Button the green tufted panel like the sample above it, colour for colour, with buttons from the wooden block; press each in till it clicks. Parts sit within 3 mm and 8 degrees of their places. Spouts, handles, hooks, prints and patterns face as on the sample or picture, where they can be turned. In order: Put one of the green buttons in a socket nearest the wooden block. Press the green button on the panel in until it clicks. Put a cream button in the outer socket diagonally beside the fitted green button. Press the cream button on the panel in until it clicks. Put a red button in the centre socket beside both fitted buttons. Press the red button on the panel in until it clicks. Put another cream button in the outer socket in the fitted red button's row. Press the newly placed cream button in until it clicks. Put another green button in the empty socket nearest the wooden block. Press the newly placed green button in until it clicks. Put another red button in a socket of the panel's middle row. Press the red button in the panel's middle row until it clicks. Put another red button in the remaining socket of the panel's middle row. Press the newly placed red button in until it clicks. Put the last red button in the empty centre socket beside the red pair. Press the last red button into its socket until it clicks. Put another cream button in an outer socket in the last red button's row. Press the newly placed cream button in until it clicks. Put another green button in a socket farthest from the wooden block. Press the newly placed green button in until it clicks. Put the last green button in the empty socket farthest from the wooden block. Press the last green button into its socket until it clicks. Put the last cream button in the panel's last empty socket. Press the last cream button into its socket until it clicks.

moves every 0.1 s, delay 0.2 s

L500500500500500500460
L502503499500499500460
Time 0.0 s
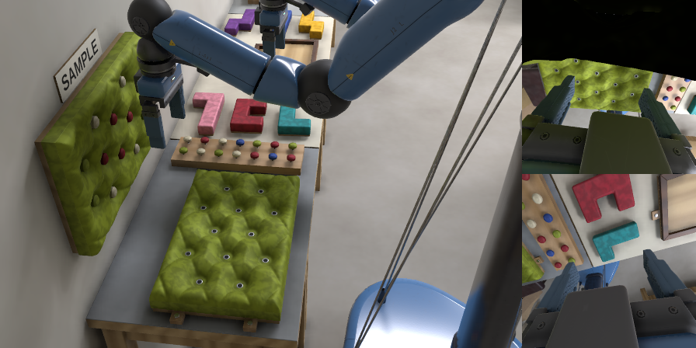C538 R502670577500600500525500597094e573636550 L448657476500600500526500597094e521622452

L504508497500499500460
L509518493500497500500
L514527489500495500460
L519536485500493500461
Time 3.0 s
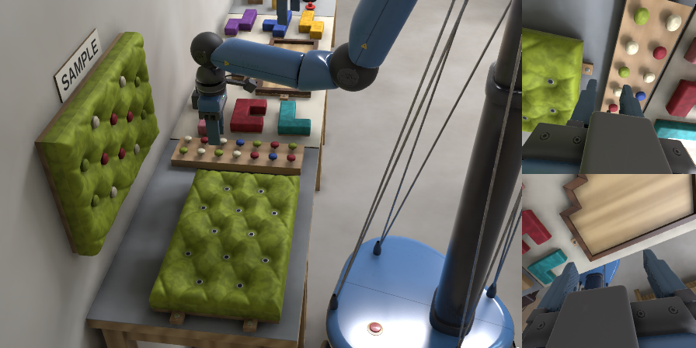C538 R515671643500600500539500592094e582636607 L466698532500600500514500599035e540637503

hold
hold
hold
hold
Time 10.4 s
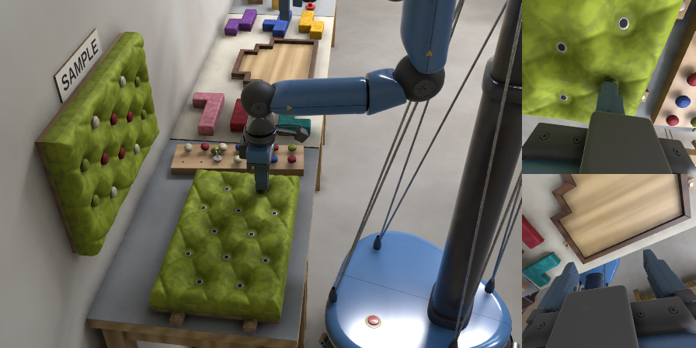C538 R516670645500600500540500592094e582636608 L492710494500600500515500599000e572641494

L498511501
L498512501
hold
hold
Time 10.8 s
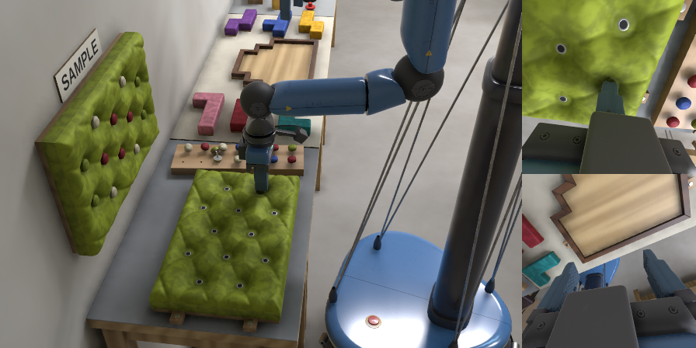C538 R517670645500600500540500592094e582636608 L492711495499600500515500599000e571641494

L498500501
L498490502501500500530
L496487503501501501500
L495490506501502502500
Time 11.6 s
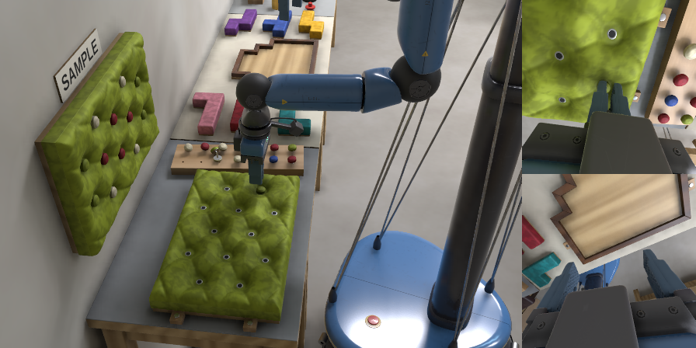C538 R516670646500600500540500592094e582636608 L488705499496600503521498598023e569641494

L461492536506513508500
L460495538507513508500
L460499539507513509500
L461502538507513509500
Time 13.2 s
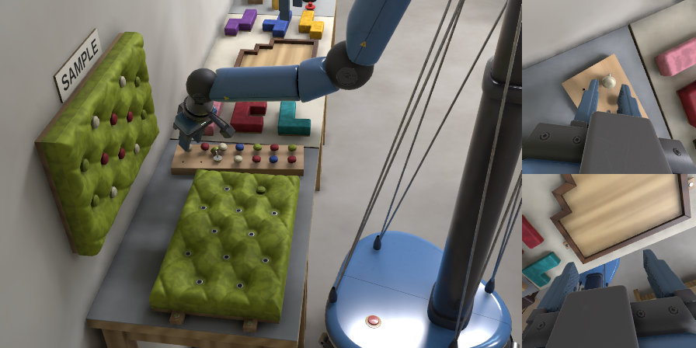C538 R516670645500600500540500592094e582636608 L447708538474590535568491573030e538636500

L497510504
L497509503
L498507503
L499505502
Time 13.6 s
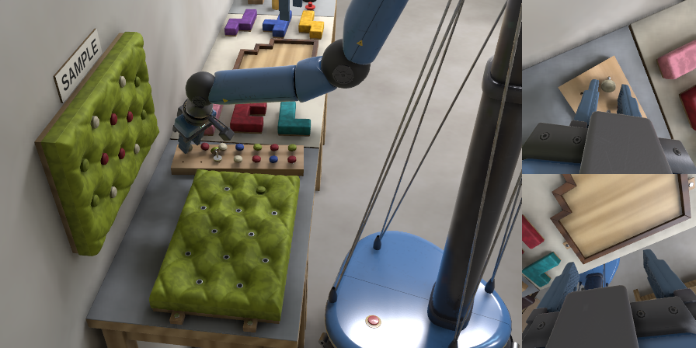C538 R516670645500600500540500592094e582636608 L446712539474590535568491573030e535635501

hold
hold
L501499500500500499470
hold
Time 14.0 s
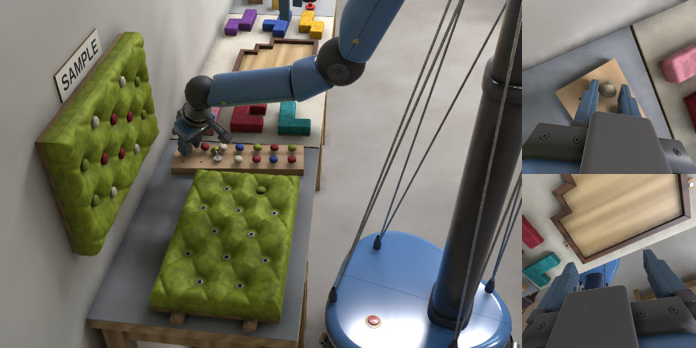C538 R516670645500600500540500592094e582636608 L445714540474590535568491573030e534635502

L500500500
hold
hold
hold
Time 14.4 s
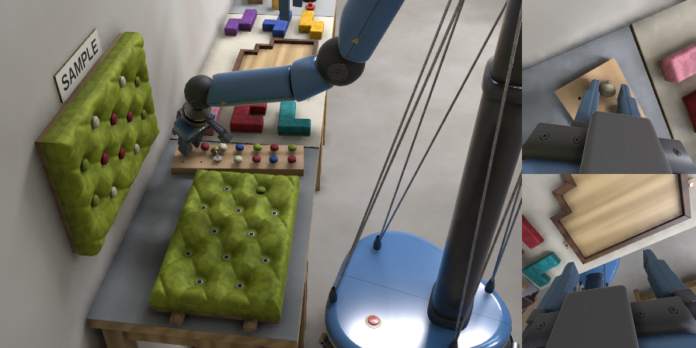C538 R516670645500600500540500592094e582636608 L445714540474590535568491573021e534635502

L500499499
L502495497
L504491494
L505491494499499500500
L505492495499498499500
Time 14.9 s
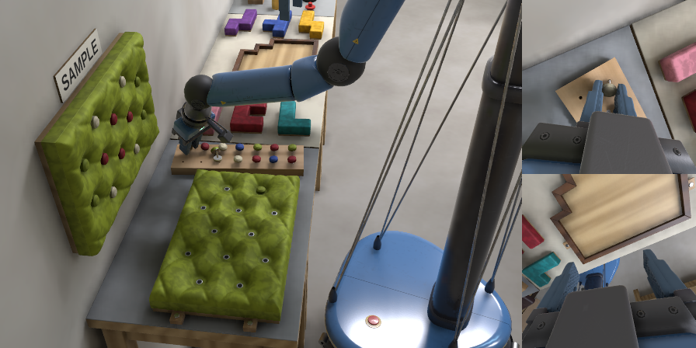C538 R515670645500600500540500592094e582636608 L446712539474590535568491573021e536636501

L506489494498497497500
L510486489497495495500
L515483482496494494500
L520482476495493493500
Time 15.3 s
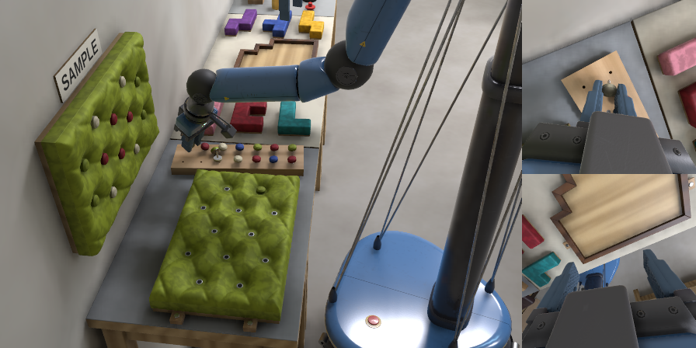C538 R516670645500600500540500592094e582636608 L449707535476592531563490577021e540637500

L525484471495492492500
L529487467495491491500
L531490464495491491500
L532493462494492492500
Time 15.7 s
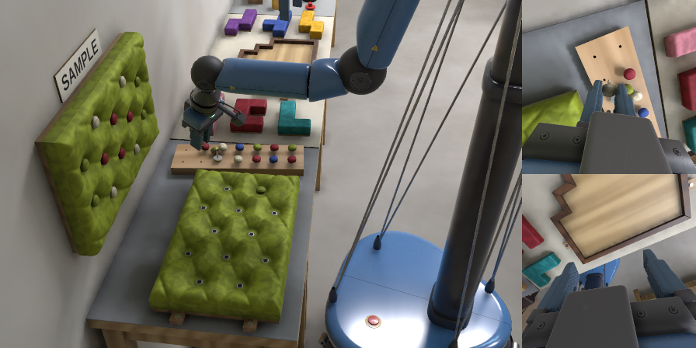C538 R516670645500600500540500592094e582636608 L460700523484596522553489584021e548639497

L534497461494492492500
L535499460494492491500
L535502460494491491500
L534504460494491491500
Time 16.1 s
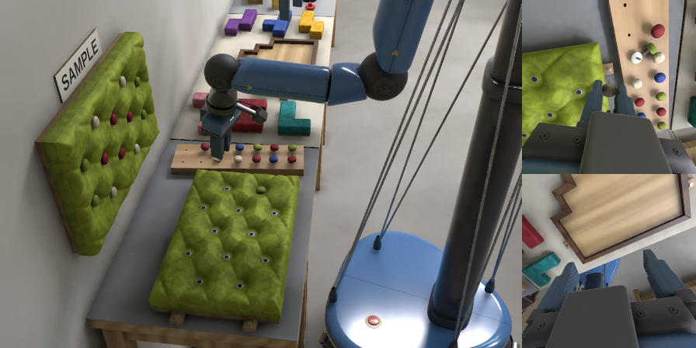C538 R516670645500600500540500592094e582636608 L474698506494599512540491591021e558641495

L533507461494492491500
L532509462494492492500
L530511465495492492500
L527511469495492492500
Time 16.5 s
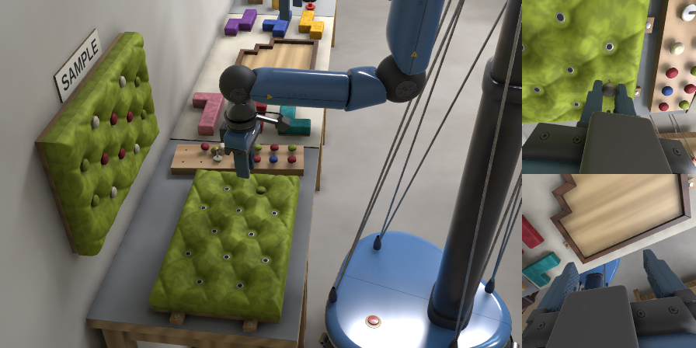C538 R516670645500600500540500592094e582636608 L487700491504600505529494596021e565641494

L521511475495493493500
L515509482496495495500
L510507489497497496500
L505504494498498497500
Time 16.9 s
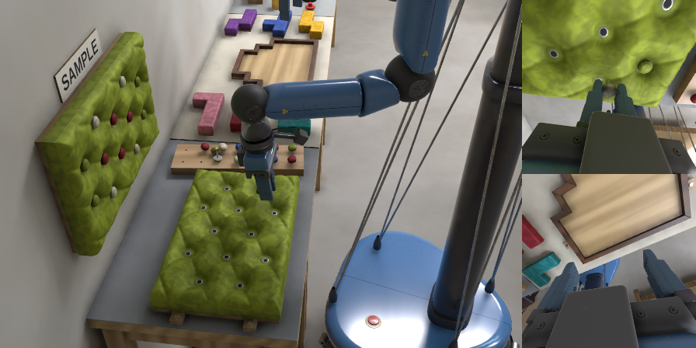C538 R516670645500600500540500592094e582636608 L498704479514599499517498599021e568641495

hold
L501500499
hold
L500500500
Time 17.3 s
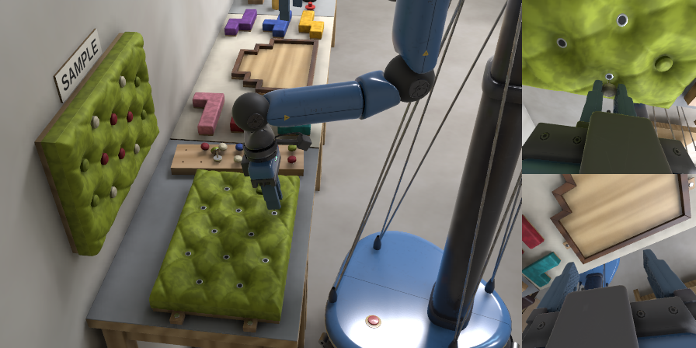C538 R516670645500600500540500592094e582636608 L500706476518598497515500599021e567641494

hold
L500503500500500501500
L500507500
L500508500
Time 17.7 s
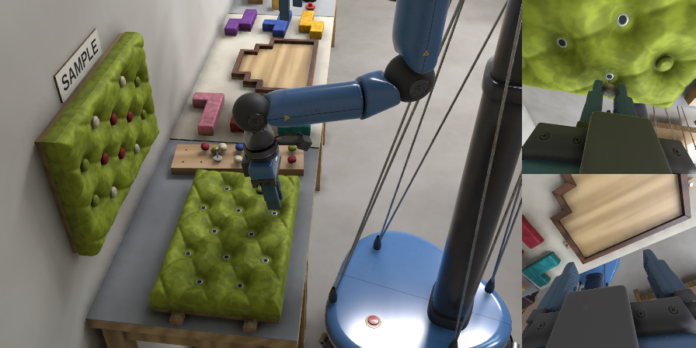C538 R516670645500600500540500592094e582636608 L500707476517598497515500599021e567641495

L500506500500500500512
hold
L500501500
hold
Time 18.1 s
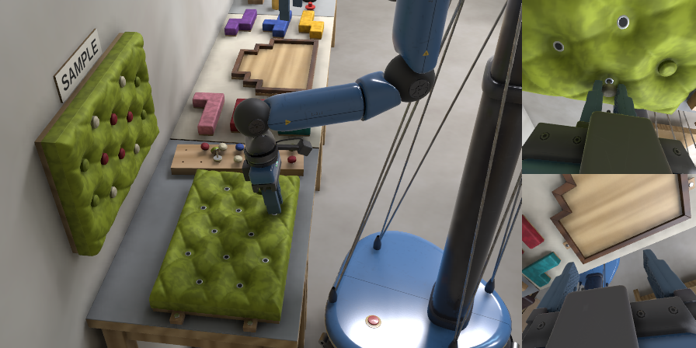C538 R516670645500600500540500592094e582636608 L500709476517598497515500599021e567641495

hold
hold
L500500500500500500468
hold
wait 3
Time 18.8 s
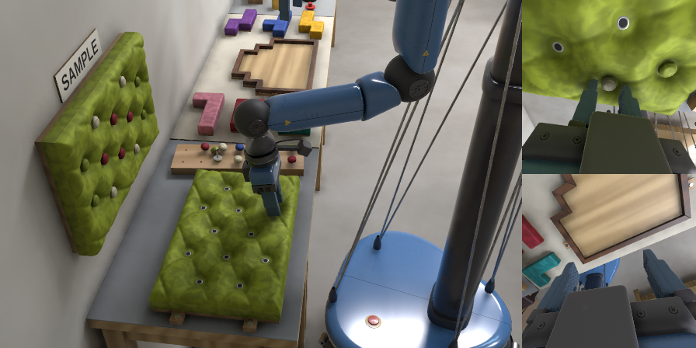C538 R516670645500600500540500592094e582636608 L500710476517598497515500599026e567641494

hold
hold
hold
hold
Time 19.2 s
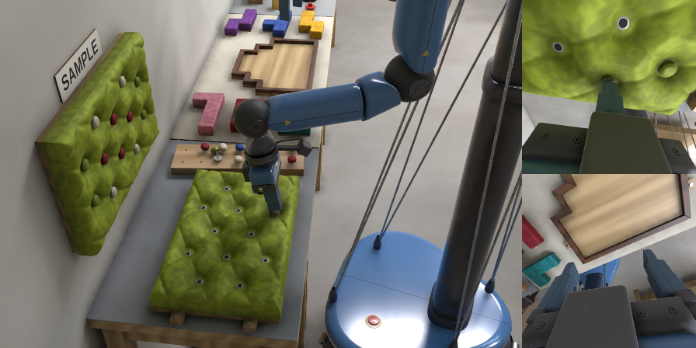C538 R516670645500600500540500592094e582636608 L500710476517598497515500599000e567641494

L500504500
L499509500
L500510500
L500512500
L500513500
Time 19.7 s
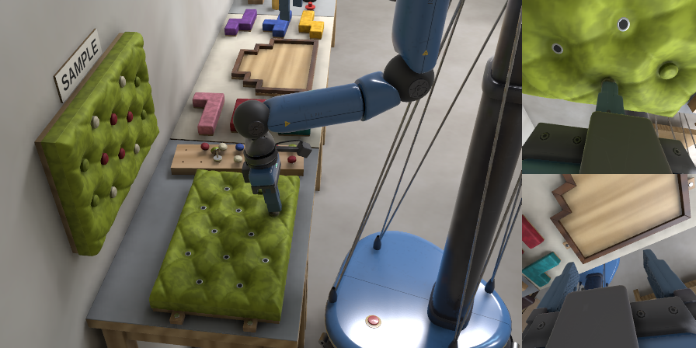C538 R516670646500600500540500592094e582636608 L500710476517599497515500599000e567641494

hold
hold
L500501500
L500491500501500500529
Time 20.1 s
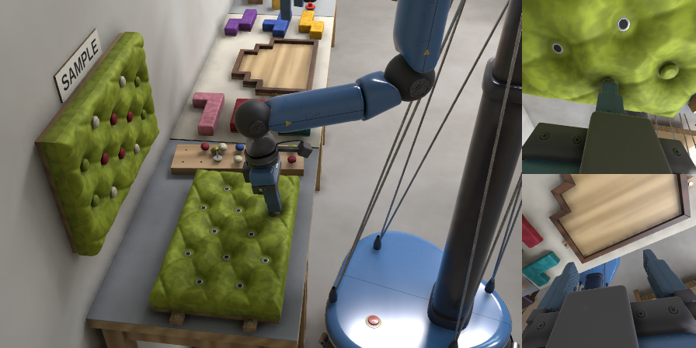C538 R516670646500600500540500592094e582636608 L500710476517599497515501599000e566641494

L497488503
L496490508501501502500
L492492515502501504500
L487490523503501505500
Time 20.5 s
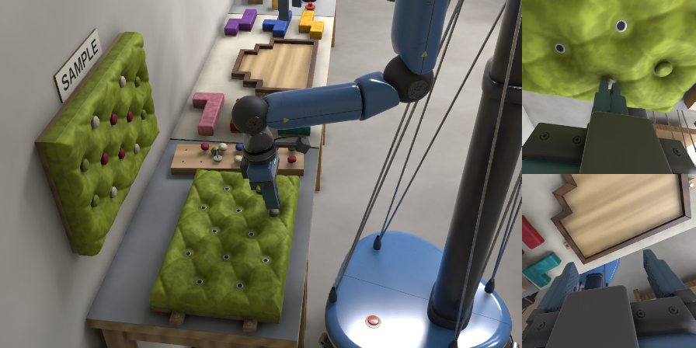C538 R515670645500600500540500592094e582636608 L498707478516599498515499599019e567641495

L479489532504502506500
L473489539504502507500
L469491543505502508500
L468493546505502509500
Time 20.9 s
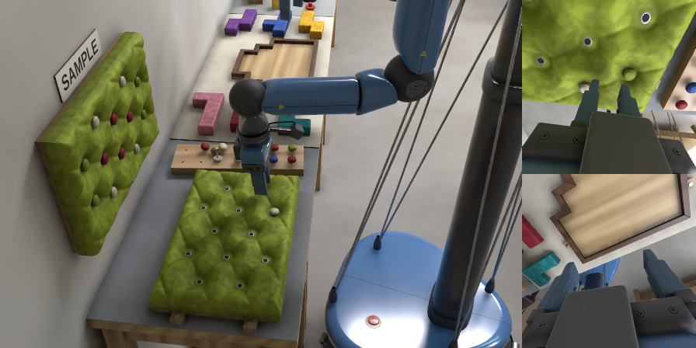C538 R516670645500600500540500592094e582636608 L488702494505600503518496598029e566641494

L469495548505502509500
L468497549505502509500
L468501548506502509500
L469504546506502509500
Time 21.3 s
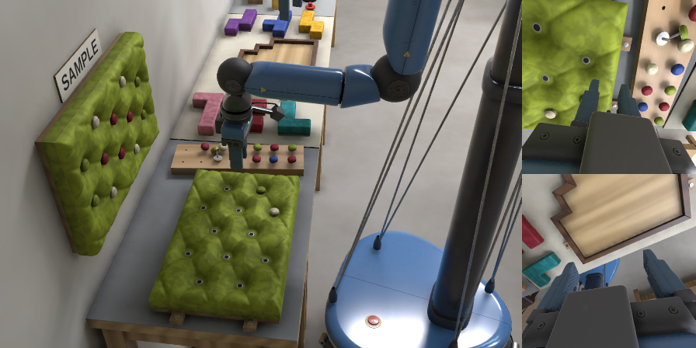C538 R516670645500600500540500592094e582636608 L474700515492599510522492597029e559641495

L471507544505502508500
L472510540505502508500
L478511532505502508500
L484510524504502506500
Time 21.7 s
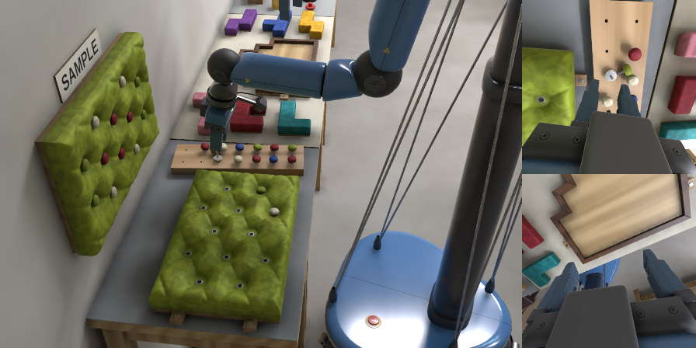C538 R516670645500600500540500592094e582636608 L463703531482597517526488596029e550639499

L490507515502501504500
L494504509501500503500
hold
hold
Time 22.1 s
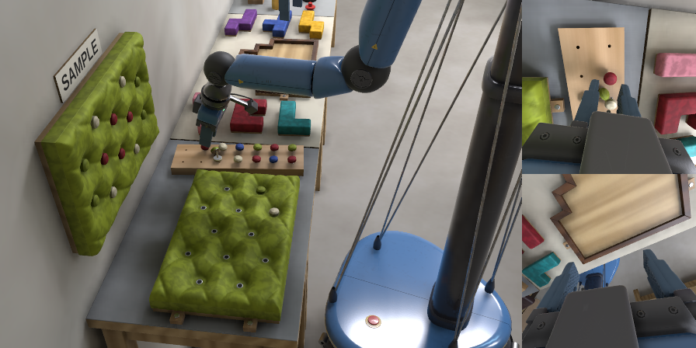C538 R516670645500600500540500592094e582636608 L458707539476595521528486595029e546639501

L500500499
hold
L500501500
L498506501
L497511502501501500500
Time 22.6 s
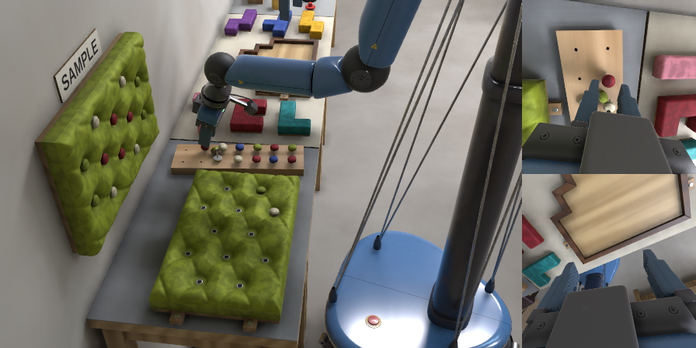C538 R516670645500600500540500592094e582636608 L458707539476595521528486595029e546639501

L497513502
L497512502500500500500
L497509502
L499505501
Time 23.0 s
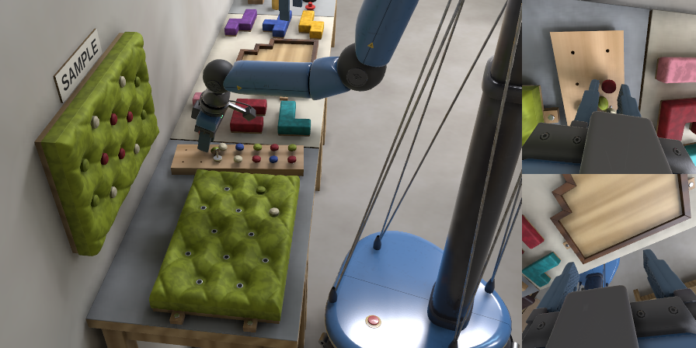C538 R516670645500600500540500592094e582636608 L456712540476595522529485595029e544638502

L500502501
hold
hold
L500500500500500500471
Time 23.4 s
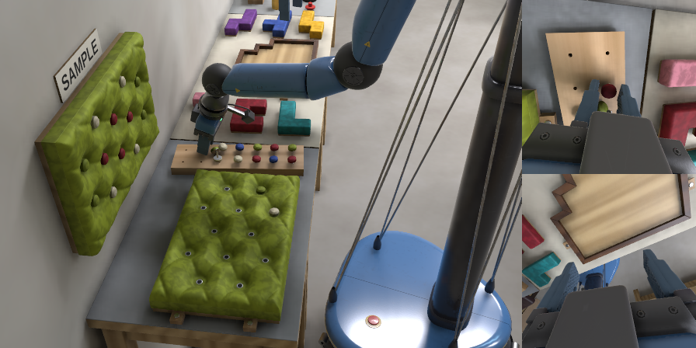C538 R516670645500600500540500592094e582636608 L456714541476595522529486595029e543638502

hold
hold
hold
hold
hold
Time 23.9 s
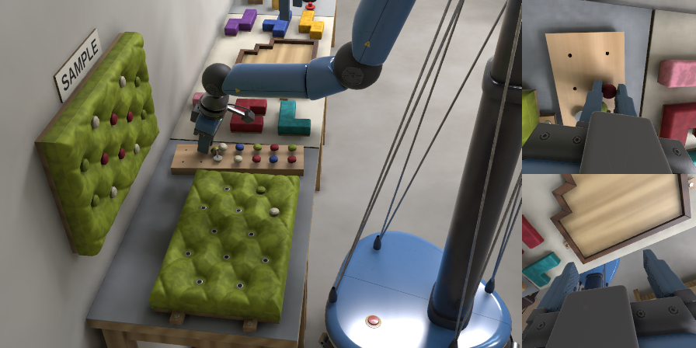C538 R516670645500600500540500592094e582636608 L456714541476595522529486595020e543638502

L500499499
L501497499
L501495499
L502494498
L504492497
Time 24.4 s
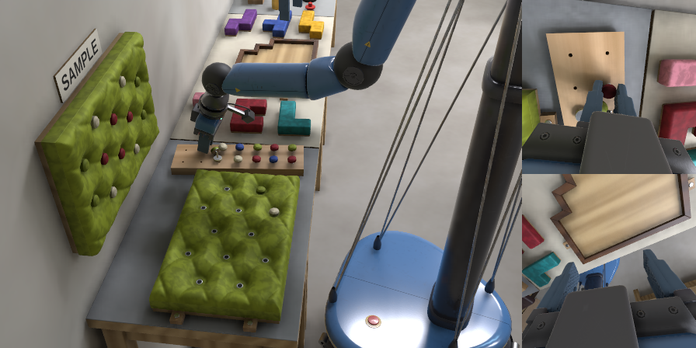C538 R516670645500600500540500592094e582636608 L456712540476595522529486595020e543638502

L503491497
L502491496499499499500
L504487490498499498500
L506483484498499497500
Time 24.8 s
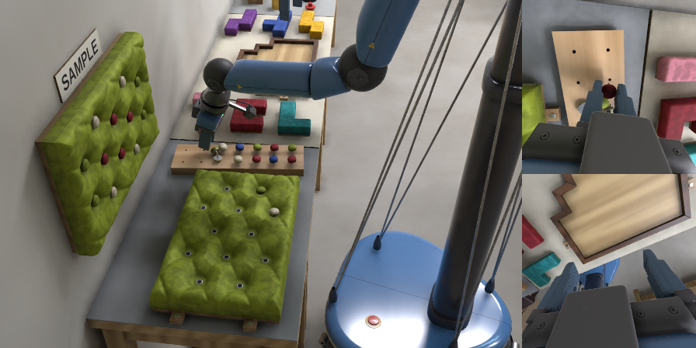C538 R516670645500600500540500592094e582636608 L457709539477595521528486595020e545638501

L509481475497498496500
L513481467496498495500
L515484459496498495500
L517489453496498495500
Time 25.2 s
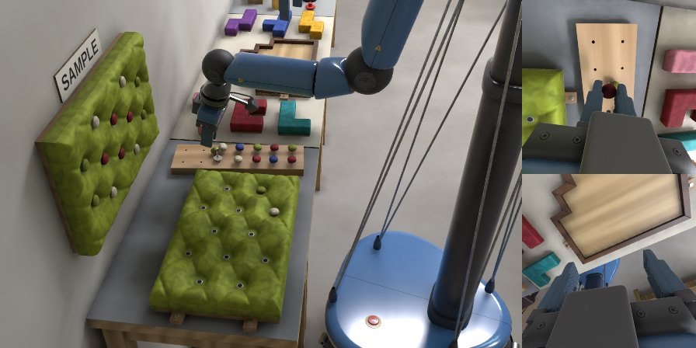C538 R515670645500600500540500592094e582636608 L461701529481597516525489596020e549639499

L518494450496497495500
L519499449495497494500
L519504449495498494500
L519507450495498495500
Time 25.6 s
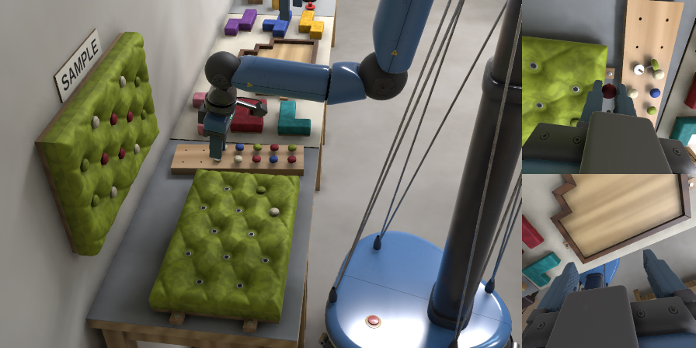C538 R516670645500600500540500592094e582636608 L470698504490599509520493598020e555640495

L518511452495497495500
L516514457496498495500
L513514467496498495500
L509512476496498496500
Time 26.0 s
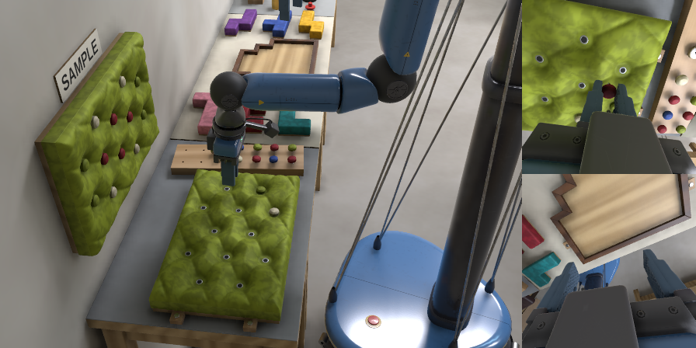C538 R516670645500600500540500592094e582636608 L477702487496600504517496598020e558641493

L505508485
L502505491499500499500
hold
L500500499
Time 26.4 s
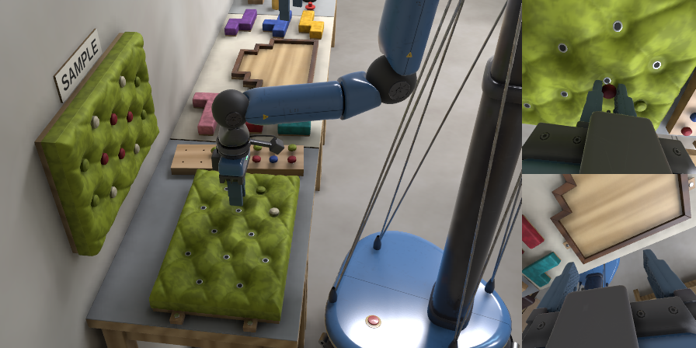C538 R516670645500600500540500592094e582636608 L479707479500600501515499599020e558641493

hold
hold
L501504500
L501507501499499500500
L501508501
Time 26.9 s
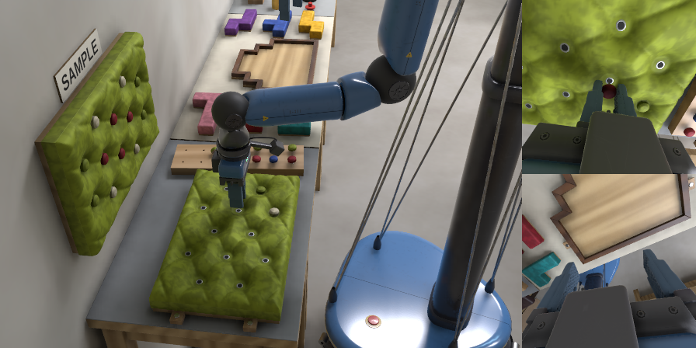C538 R516670645500600500540500592094e582636608 L480708479500600500515500599020e558641493

L500506500500500500512
L500503500
hold
hold
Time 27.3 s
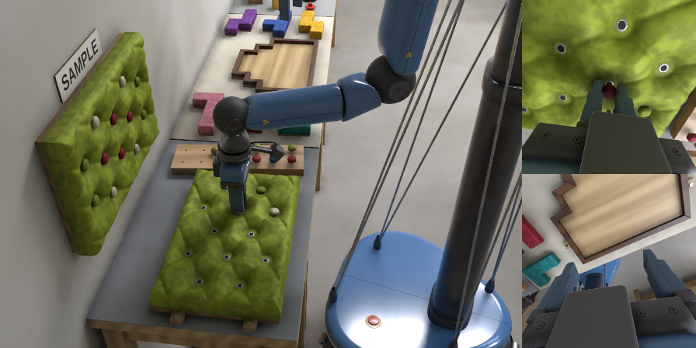C538 R516670645500600500540500592094e582636608 L480710479500600500515500599032e558641493

L500500500500500500468
hold
hold
hold
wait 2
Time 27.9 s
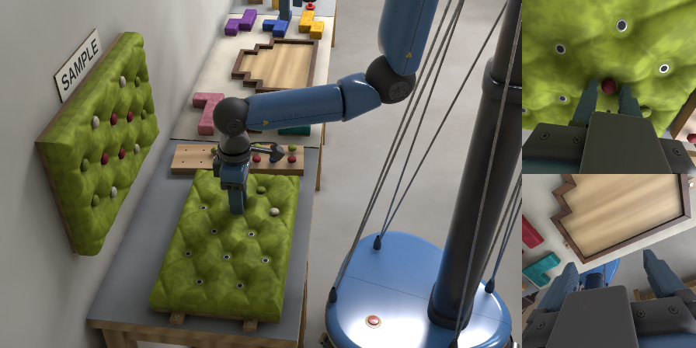C538 R516670645500600500540500592094e582636608 L480710479500600500515500599021e558641493

hold
hold
hold
L500503500
L499507500
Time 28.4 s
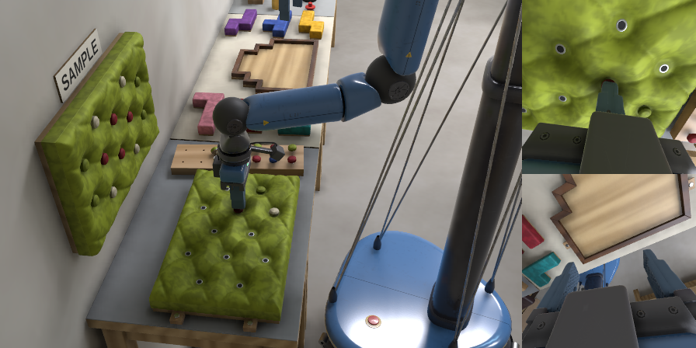C538 R516670645500600500540500592094e582636608 L480710479500600500515500599000e558641493

L499509500
L499512500
hold
hold
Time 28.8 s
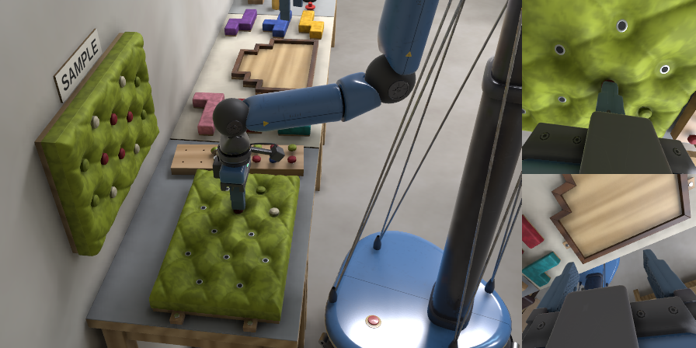C538 R516670646500600500540500592094e582636608 L480711479500600500515500599000e557640493

hold
L500500500
L500490501500500500529
L498487504501499501500
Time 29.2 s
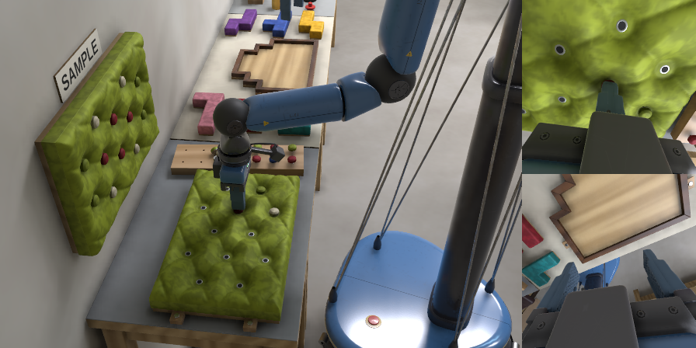C538 R516671646500600500540500592094e582636608 L480710479500600500515500599000e557641493

L499490508501498501500
L499491516502497501500
L497489525504495502500
L494487535505493503500
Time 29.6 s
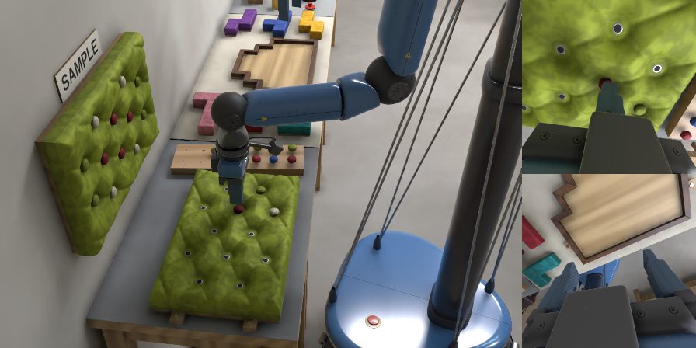C538 R515670645500600500540500592094e582636608 L479706483499600502512499599015e558641493

L492487544506492504500
L492490550507492504500
L492493552508491503500
L492496552508491503500
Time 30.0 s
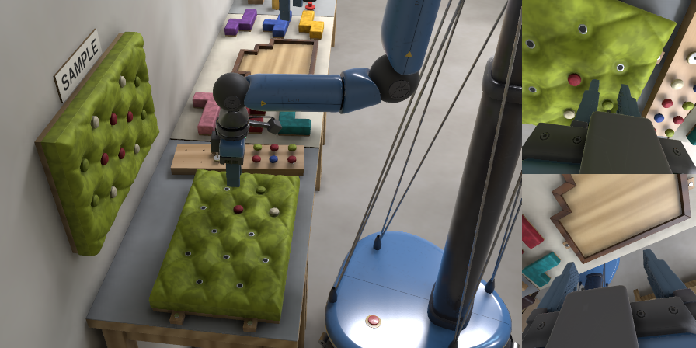C538 R515670645500600500540500592094e582636608 L476701501493599510501491600029e560641494

L492500552507491504500
L492505550507491504500
L493508545507492504500
L494510536506493503500
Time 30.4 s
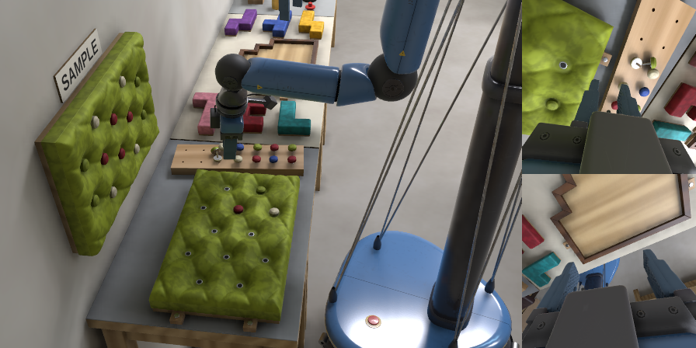C538 R516670645500600500540500592094e582636608 L472701524486597518488480597029e558641496

L495511527505494502500
L497509518504496502500
L499506510503498502500
L499502504
